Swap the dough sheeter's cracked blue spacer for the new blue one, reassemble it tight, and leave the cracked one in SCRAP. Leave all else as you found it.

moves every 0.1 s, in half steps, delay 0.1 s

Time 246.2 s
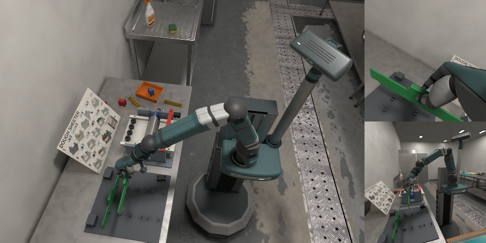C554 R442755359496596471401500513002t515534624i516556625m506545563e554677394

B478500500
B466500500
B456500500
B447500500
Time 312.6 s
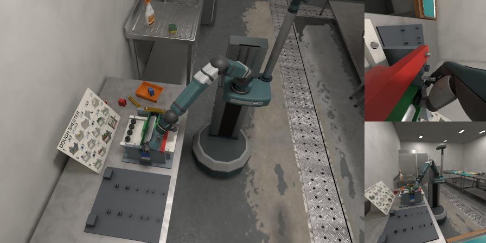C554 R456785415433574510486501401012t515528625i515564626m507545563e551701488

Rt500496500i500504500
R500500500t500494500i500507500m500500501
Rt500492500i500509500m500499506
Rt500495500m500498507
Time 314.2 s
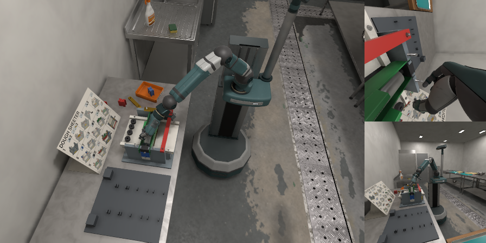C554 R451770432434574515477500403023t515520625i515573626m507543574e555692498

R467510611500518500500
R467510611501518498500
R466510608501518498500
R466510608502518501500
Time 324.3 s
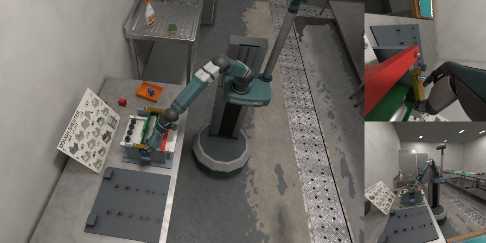C554 R456780414432573509486499401025t516519625i516574626m506543570e552699489

Rm500500503
R499486502499502497500t500501500
R497462505497506494500t500499500
R492446519493514487500t500496500i499504500
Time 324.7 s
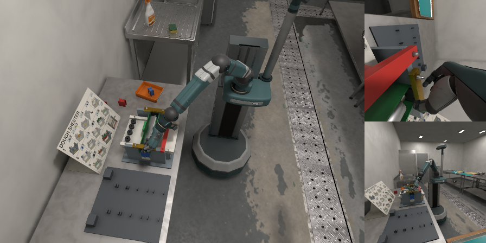C554 R455778414433574509485498401023t515520625i516574626m506543574e553699489

R486448536490520481500
R478464551488526480500
R473480560488528480500
R472490567488530480500
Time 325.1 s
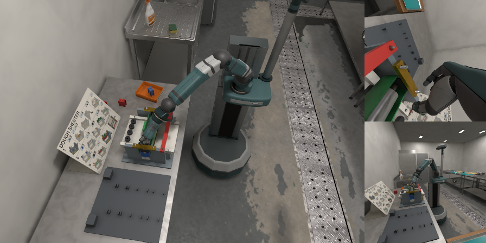C554 R453770423445582512469494405029t515517625i515577626m506543574e554695494

R473492569488530480500
R472492571490530481500
R473492569489530483500
R471494568489530483500
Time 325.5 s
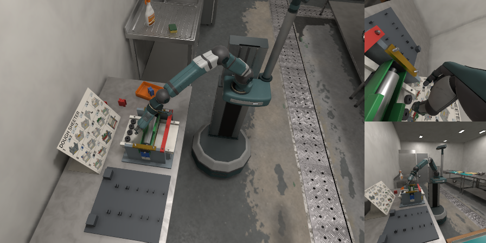C554 R448768437460590515449492415029t515517625i515578626m506543574e552694499

R471494568489532483500
R471494568486532484500
R474494567488532485500
R473492569488532485500
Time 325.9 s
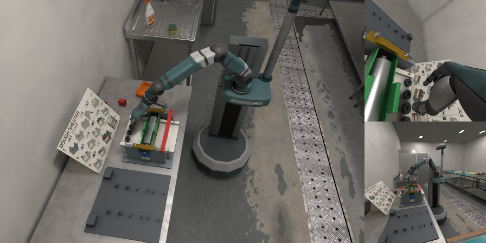C554 R442767450475596514430492430029t515517625i515578626m506543574e550694504

R473494569488532485500
R473494569488532485500
R474494567489532487500
R475494568489530487500
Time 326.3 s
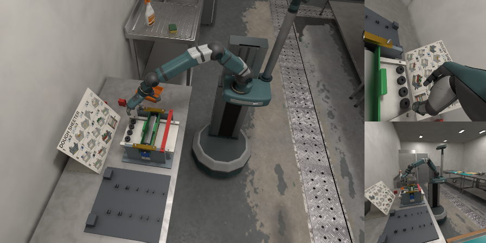C554 R438766464489599509414495449029t515517625i515578626m506543574e547694508

R476494567489530487500
R479494557489526490500
R482496543492520494500
R491498527496512495500
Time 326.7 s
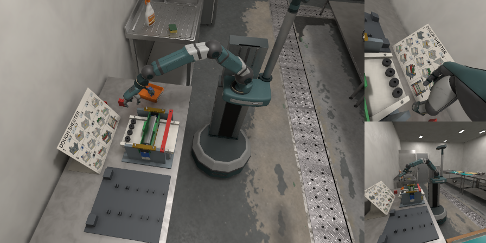C554 R433765476498600502406499467029t515517625i515578626m506543574e544695513

hold
hold
R499500502500500500500
hold
B505500500
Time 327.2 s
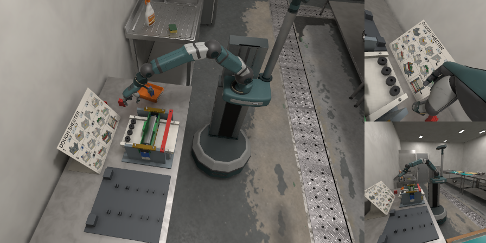C554 R433765478500600501404500471029t515517625i515578626m506543574e543696514

B517500500
B533500500
B547500500
B554500500
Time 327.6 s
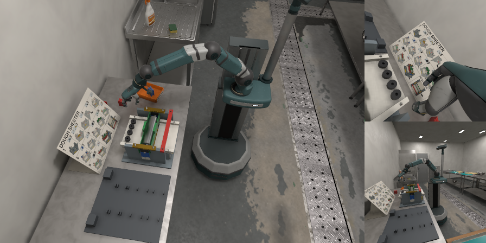C554 R432765473500600501404500471029t515517625i515578626m506543574e542696507

B554500500
B547500500
B535500500
B518500500
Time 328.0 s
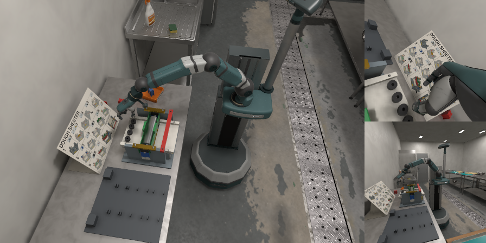C554 R428765450500600501404500471029t515517625i515578626m506543574e539696486

hold
hold
hold
hold
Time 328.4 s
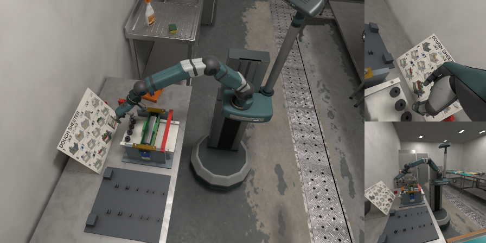C554 R428765447500600501404500471029t515517625i515578626m506543574e538696481

hold
hold
R501524498
R502552496
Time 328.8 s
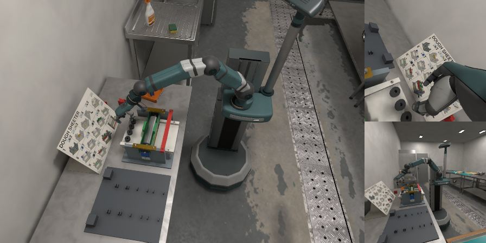C554 R428765446500600501404500471029t515517625i515578626m506543574e538696481

R501578498
R501590498
R501580498
R500556500
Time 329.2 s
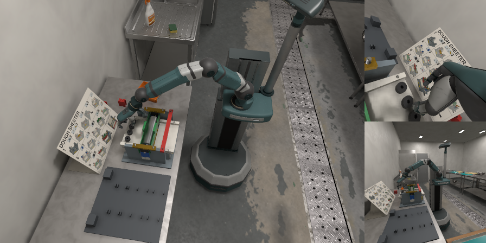C554 R428779446500600501404500471029t515517625i515578626m506543574e535699480

R502528501
R502510501
hold
R500500500
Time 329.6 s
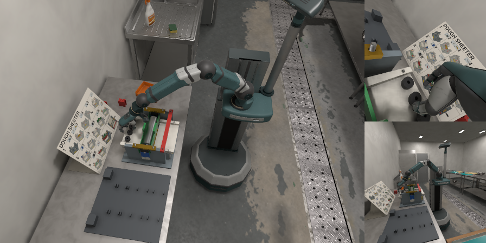C554 R428787446500600501404500471029t515517625i515578626m506543574e534701480

R499502502
R502518505
R504534509t500506500i500494500
R503538506
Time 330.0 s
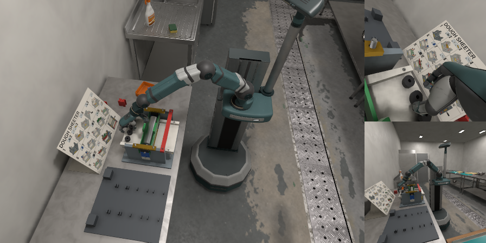C554 R428789446500600501404500471029t515517625i515578626m506543574e533702480

R501530503t500506500i500493500
R500518500t500505500i500493500
Rt500505500i500493500
Ri500493500
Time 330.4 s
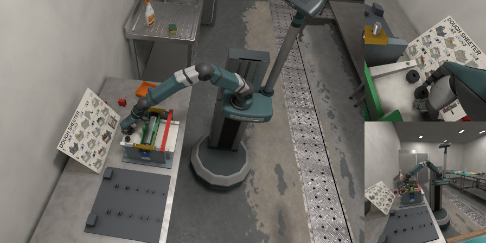C554 R429795447500600501404500471018t515524625i515569626m506543574e532704480

Rt500505500i500493500
Rt501504499i501494498
Rt501510497i502489496m500500497
Rt502516495i503484494
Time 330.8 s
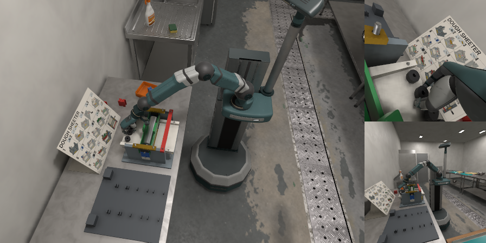C554 R429795447500600501404500471015t515525625i515566626m506543574e532704480

R500488500t501517495m500500497
R502474501i502485496m500500497
R506456497m500500497
R512446490m500500497
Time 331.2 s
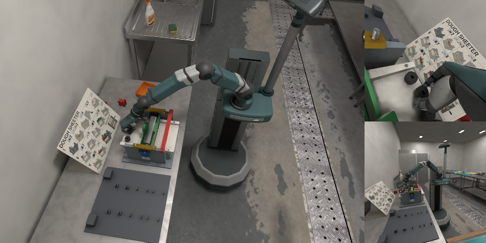C554 R429791447500600501404500471014t515526624i515565625m506544570e533703480

R527438474500496500500i502484495m500500497
R547438457500492500500
R563446445500488500500m500500497
R571458438500486500500
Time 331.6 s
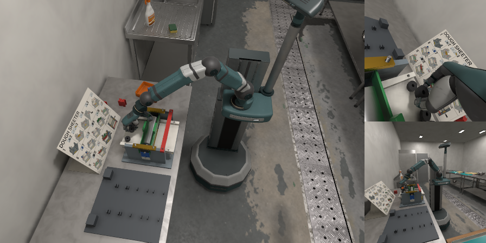C554 R434780442499600501405500468013t515526624i515565625m506544567e539696480

R573464434501486498500m500500497
R573464434501484498500
R573464434500484500500
R573464434500484500500m500501499
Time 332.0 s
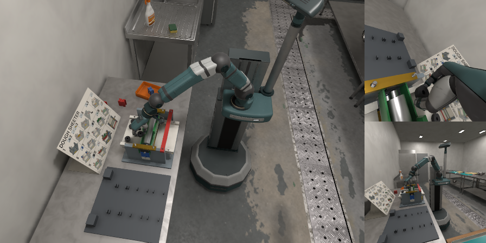C554 R451771428499600501410500457013t515526624i515565625m507544564e550688477

R568466439501486498500
R561470444501486498500
R547486457500490500500
R534504470498494499500
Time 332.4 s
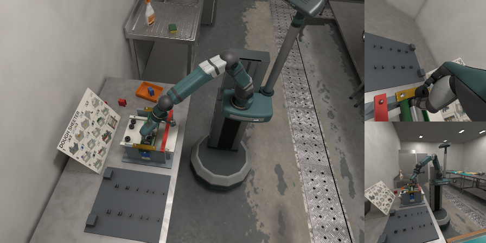C554 R464765416499600501415500448014t515526624i515565625m507545563e558683476

R517522484
R506532492
R500524496
hold
